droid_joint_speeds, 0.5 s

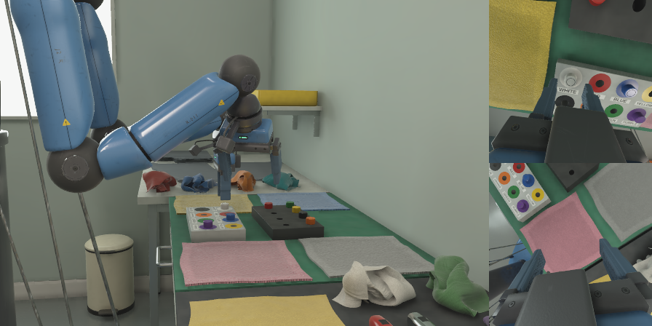R joints -4 0 125 26 -109 -49, 444 -99 1004, 20 42 -88, 90 -43 0, 94. L joints 14 3 102 0 -105 -13, 445 305 874, 0 0 -100, 1 -100 0, 44. Torso joints 748. Base. Camera 246 -1070 1181, 18 97 -15, 98 -18 1

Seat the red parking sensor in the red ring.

[0.00, 0.00, 0.01, 0.00, 0.00, 0.00, 0.00, -0.13, 0.51, -0.66, 0.00, 0.15, 0.13, 0.53, 0.000, 0.000, 0.000, 0.000]
